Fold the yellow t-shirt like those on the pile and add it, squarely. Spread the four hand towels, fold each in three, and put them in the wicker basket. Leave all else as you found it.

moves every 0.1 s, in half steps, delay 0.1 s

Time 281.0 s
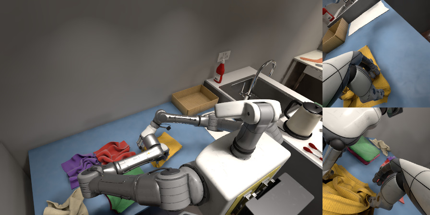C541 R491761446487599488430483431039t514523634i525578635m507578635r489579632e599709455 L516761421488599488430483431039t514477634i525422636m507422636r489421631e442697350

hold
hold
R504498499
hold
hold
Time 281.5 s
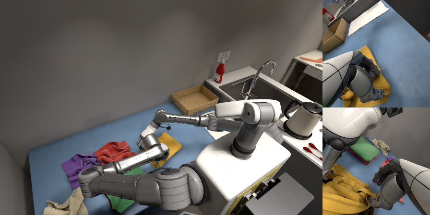C541 R491761447487599488430483431039t514523634i525578635m507578635r489579632e599709455 L516761421488599488430483431039t514477634i525422636m507422636r489421631e442697350

R502498498
L502498500
R496498490t500501500i500499500m500499500r500499500 L497498494t500499500i500501500m500501500r500501500
R485498480498500500500 L488498486498500500500
R478498475t500503500m499500500r500497500 L480496479t500499500i500502500m500501500
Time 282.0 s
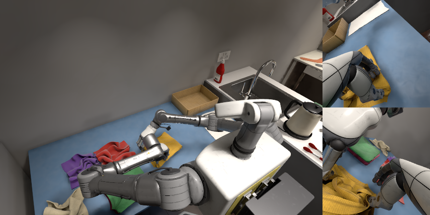C541 R491761445487598488430483431038t514523634i525578635m507578635r489579631e599709455 L515760421488599488430483431038t514476634i525422636m507422636r489422631e441697349

R480496479t500501500i500499500m500499500r500499500 L480496477r500501500
R490490487502500498500 L482492478
R499480496 L487484482
R504468501504502497500t500499500i500501500m500501500r500501500 L490470485t500501500i500499500m500499500r500499500
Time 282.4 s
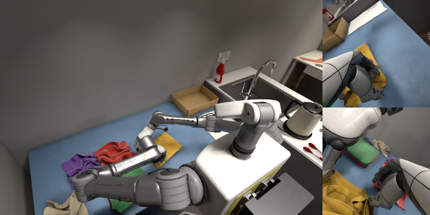C541 R487759442489599488430483431036t514525634i525577635m507577635r489577631e595709454 L511759416488599488430483431036t514476634i525424636m507423636r489423631e438695345

R507454503503506495500 L492456487
R509448505505506495500t500498500i500502500m500502500r500502500 L490448487t500502500i500498500m500498500r500498500
R509450505505506495500 L490450487
R513456508505508493500t500498500i500502500m500502500r500502500 L488456490t500502500i500498500m500498500r500498500
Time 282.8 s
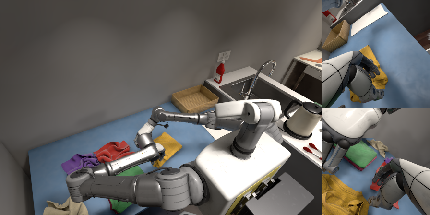C541 R488749443491599492426488433039t514523634i525579635m507579635r489579632e596705458 L508749413488599488430483431040t514477634i525422636m507421636r489421631e434687342

R518462509505508493500 L489462492
R522466511505508495500t500498500i500502500m500502500r500502500 L489466492t500502500i500498500m500498500r500498500
R528468514505508495500 L489468492i500498500e487464496
R535468515505510493500t500497500i500502500m500502500r500502500 L488468490500498502500t500502500i500497500m500498500r500498500
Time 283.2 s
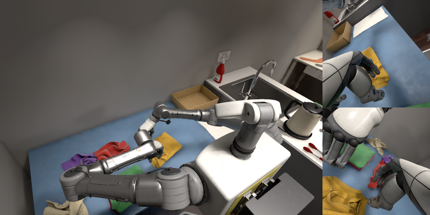C541 R493742446495600496422494438043t514521634i525581636m507581635r489581632e600702461 L505742412488599488430483431044t514479634i525420636m507419636r489419631e431680340

R540470520505510493500r500502500 L488468490r500498500
R544472523505512493500t500498500i500502500m500502500r500502500 L488468490498498500500t500502500i500498500m500498500r500498500
R549472527505512493500t500498500i500502500m500502500r500502500 L487470492498498500500t500502500r500498500
R553472528503512491500t500498500i500502500m500502500r500502500 L487472492498496500500t500503500i500498500m500498500r500498500
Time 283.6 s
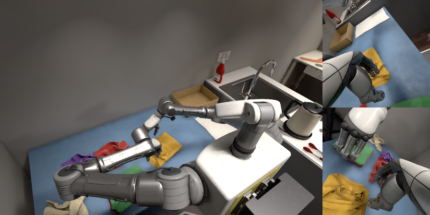C541 R500737450499600500417500444047t513519634i525582636m507583635r489583632e605699464 L502736410488598487431482430047t513481634i525417636m507417636r488417631e429675338

R560474531503514491500t500497500i500502500m500502500r500503500 L489472492i500498500m500498500r500497500
R564474534505514491500i500502500m500502500 L488472490498496502500t500502500i500498500
R568476536505514491500t500497500i500503500m500503500r500503500 L488474490498496502500t500503500i500497500m500497500r500497500
R573478539503516491500m500502500 L489476492498496500500
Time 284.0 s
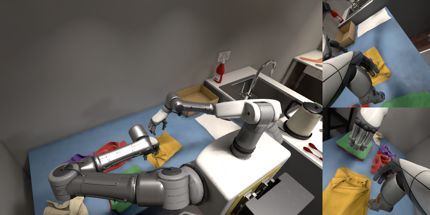C541 R515731459506600503412507454053t513516634i525585636m507586635r489586632e619694468 L499730408487598486433481428053t513484634i525415636m507415636r488414631e427669335

R578480542503518491500t500497500i500503500m500503500r500503500 L487478492500496500500t499503500i500497500m500497500r500497500
R582482546505518491500 L487478492498496502500
R586484545504518489500t499496500i500504500m500504500r500503500 L487480492498494502500t499504500i500496500m499497500r500497500e496494486
R591486548502518489500t500498500i500502500m500502500 L489482496t500502500i500498500e506540485
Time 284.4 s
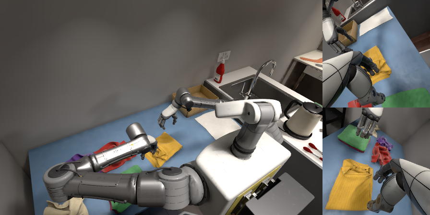C541 R529728467511599505407512465058t513514634i525588636m507588635r489589632e630691470 L496726407487598485435480426058t513486634i525412636m507412636r488411631e426665332

R593488550502518489500t499496500i500504500m500504500r500504500 L489484496498496502500t499504500i500496500m500496500r500496500e521606478
R584490547502518489500t500498500i500502500m500502500r500502500 L487486492498494502500t500502500i500498500m500498500r500498500e531624477
R568494536501514492500t499496500i500503500m500503500r500503500 L488492490t499503500i500497500m500497500r500497500e530592485
R544496521501510494500 L493496493498498502500i500498500e517550495
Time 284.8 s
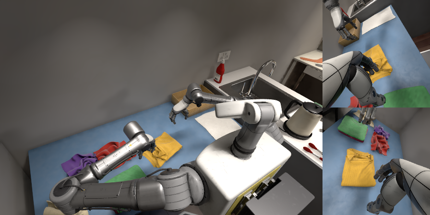C541 R548725477519598504404519477065t512510634i525592636m507592635r488592632e646685469 L493723406488598484439480424065t512490634i525408636m506409636r488408631e430681327

R520498509 L497498496e509522503
R504498501
hold
hold
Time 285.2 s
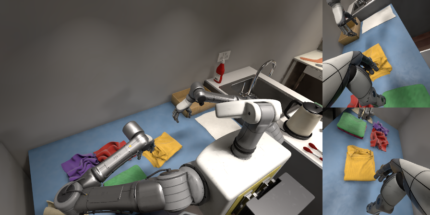C541 R552725480521598504404521480069t512508634i525593636m507593635r488594632e650683469 L493723405487598483439479424068t512491634i525407636m506407636r488406631e432688326

R495500493500506502500i500502500m500502500r500502500
R490502487500512502500t500498499i500503500m500503500r500503500
R483508480500520502500t500497499i500503500m500503500r500503500
R478510477500526502500i500502500m500502500r500502500
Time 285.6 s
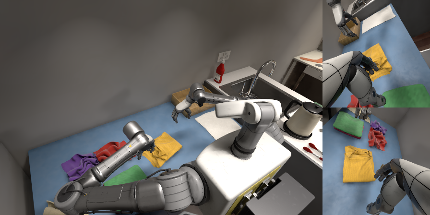C541 R550726478520598503403520486072t511507634i525595636m507595635r488596632e650684468 L493723405487598483439479424068t512491634i525407636m506407636r488406631e432688327

R476512473500528502500t499497500i500503500m500503500r500503500
R476512473500528502500t500499500i500501500m500501500r500501500
R476514475501528504500t499496500i500504500m500504500r500504500
R478514477501528504500t500499500i500501500m500501500r500501500
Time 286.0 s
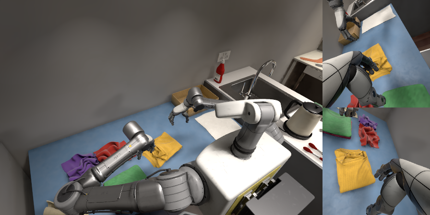C541 R544729473518598498402519509078t511504634i525598636m507598635r488599632e646691466 L493723405487598483439479424068t512491634i525407636m506407636r488406631e432688327

R480514477501528504500t499496500i500504500m500504500r500504500
R480514477500528502500t500499500i500501500m500501500r500501500
R480514477502528502500t499496500i500504500m500504500r500504500
R478516477503528504500t500499500i500501500m500501500r500501500
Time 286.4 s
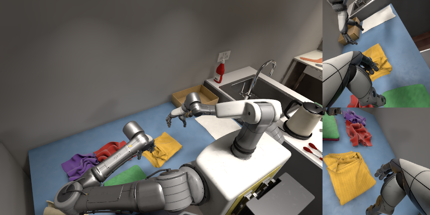C541 R540732469516599495405517527084t510501634i525601636m507601635r488601632e643697464 L493723405487598483439479424068t512491634i525407636m506407636r488406631e432688327

R480516479503528504500t499496500i500504500m500504500r500504500
R483516480503528504500t500499500i500501500m500502500r500502500
R483516480503528504500t499497500i500504500m500504500r500504500
R483518480500528502500t500499500i500501500m500502500r500501500
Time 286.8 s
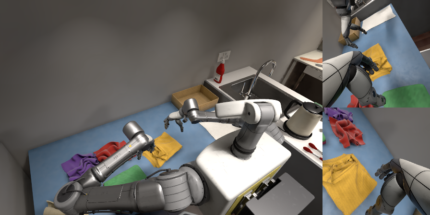C541 R536736464512599493413514546090t510498634i525604636m507604635r488605632e638704461 L493723405487598483439479424068t512491634i525407636m506407636r488406631e432688327

R483518480502528502500t500497500i500503500m500503500r500503500
R485518482502528502500
R485518482503528504500t500498500i499502500m500502500r500503500
R485518484503528504500
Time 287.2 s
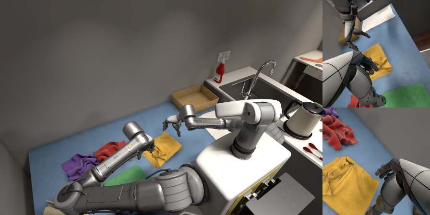C541 R532740461509599492424512564097t509495634i525608636m507607635r488608632e632711456 L492723405487598483439479424068t512491634i525407636m506407636r488406631e432688327

R487518484504530501500t500499500i500501500m500501500
R487520484504530501500t500499500i500501500m500502500
R487522484504532501500
R485522484504534501500t500499500i500501500r500501500e464526475
